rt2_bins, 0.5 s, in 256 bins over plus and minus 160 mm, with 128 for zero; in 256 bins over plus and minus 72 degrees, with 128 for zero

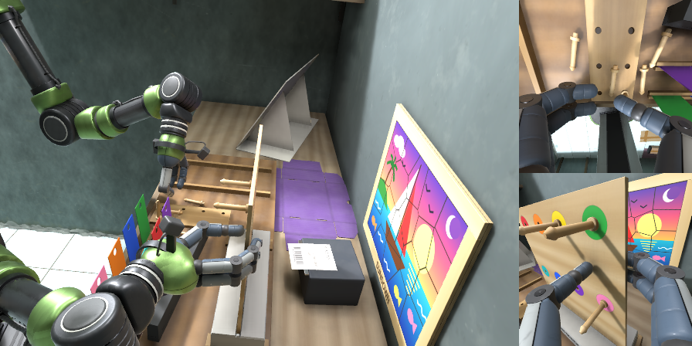R 636 -394 228, 91 41 0, 41 -91 0, 31, tips 0 -25 145, 12 23 147, -12 23 146. L 512 -35 80, 0 0 -100, -27 -96 0, 18, tips 0 18 130, 12 -17 130, -12 -17 130. Base. Camera 565 -845 614, 16 85 -50, 99 -13 9

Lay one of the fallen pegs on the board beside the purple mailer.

0 128 128 128 128 128 128 194 128 128 128 128 128 128 128 128 128 126 122 118 128 128 128 218 128 128 128 128 128 128 128 128 128 128 128 128
